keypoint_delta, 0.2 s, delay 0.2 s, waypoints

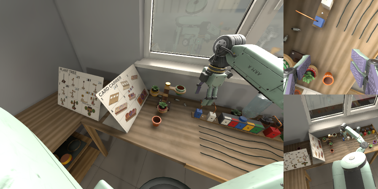R 312 334 387, 0 100 1, 7 1 -100, 80. Base. Camera 573, 0 64 77, 100 0 0

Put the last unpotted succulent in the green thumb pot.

R570510426497500497497499497 B500500500
